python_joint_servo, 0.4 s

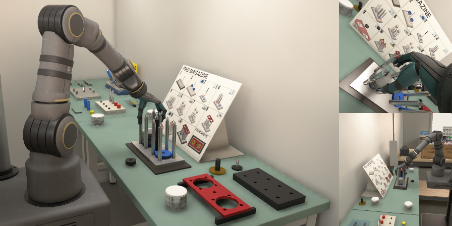R joints -47 7 -8 118 -44 32 73, 431 233 965, 1 1 -100, 100 0 1, 67, tips 12 -1 104, 21 78 106, 6 78 105. Torso joints 526. Base. Camera -48 -817 1340, 45 85 -29, 89 -46 3
arm.servo_j([-0.822, 0.129, -0.137, 2.051, -0.763, 0.559, 1.276])
arm.gripper.move(0.067)
arm.move_thumb(0.012, -0.001, 0.104)
arm.move_index(0.021, 0.078, 0.106)
arm.move_middle(0.006, 0.078, 0.105)
torso.move(0.526)
base.move(0.000, 0.000, 0.000)

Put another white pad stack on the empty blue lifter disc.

arm.servo_j([-0.799, 0.033, -0.108, 1.938, -0.605, 0.729, 1.068])
arm.gripper.move(0.070)
arm.move_thumb(0.012, -0.002, 0.104)
arm.move_index(0.020, 0.080, 0.106)
arm.move_middle(0.006, 0.079, 0.105)
